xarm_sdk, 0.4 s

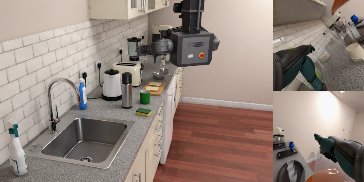R 742 -168 1203, 59 -27 -76, 5 -93 37, 0, tips 66 95 79, 22 47 62, 5 45 57, -12 43 51. L 746 45 1015, 52 12 -85, -86 3 -52, 96, tips 15 37 106, 21 -129 107, 4 -131 108, -12 -131 105. Base. Camera -2046 1153 1733, 89 -29 -35, -31 -95 0
right.set_servo_cartesian([741.9, -168.2, 1203.0, 154.0, -32.2, 17.5])
right.set_gripper_position(0)
right.move_thumb(66.2, 94.9, 79.3)
right.move_index(21.7, 46.8, 61.8)
right.move_middle(4.8, 45.3, 56.7)
right.move_ring(-12.3, 43.2, 50.7)
left.set_servo_cartesian([745.6, 44.8, 1015.4, -148.6, 6.7, -88.2])
left.set_gripper_position(850)
left.move_thumb(15.3, 36.6, 106.3)
left.move_index(21.0, -129.5, 107.1)
left.move_middle(3.7, -130.6, 108.1)
left.move_ring(-12.4, -130.6, 104.8)
base.move(0.0, 0.0, 0.0)

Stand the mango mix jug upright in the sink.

right.set_servo_cartesian([746.0, -165.7, 1207.6, 153.6, -28.9, 17.7])
right.move_thumb(64.5, 96.0, 80.2)
right.move_index(22.7, 48.0, 57.9)
right.move_middle(4.9, 48.1, 53.6)
right.move_ring(-12.4, 44.4, 48.8)
left.set_servo_cartesian([745.9, 44.8, 1015.6, -148.5, 6.8, -88.3])
left.set_gripper_position(845)
left.move_thumb(15.3, 36.8, 106.2)
left.move_index(21.1, -129.4, 106.8)
left.move_ring(-12.3, -130.6, 104.7)
base.move(0.2, -0.2, 0.0)
